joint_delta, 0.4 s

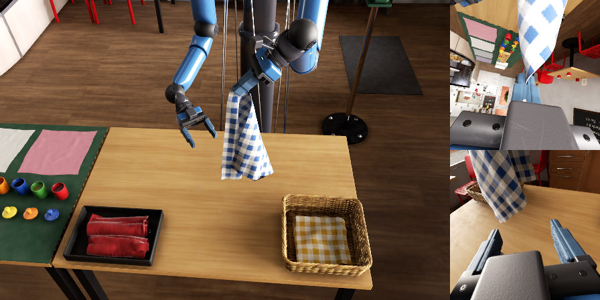R joints 13 -16 90 80 -53 -97, 466 -127 169, 71 64 -30, 67 -74 0, 80. L joints -4 31 110 46 -108 142, 585 24 495, 26 -70 -66, 94 35 0, 2. Torso joints 832. Base. Camera 1448 169 1156, -68 -15 -72, -18 98 -3

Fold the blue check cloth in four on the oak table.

R505507496496490502500 L500500500500500500498 B500500500
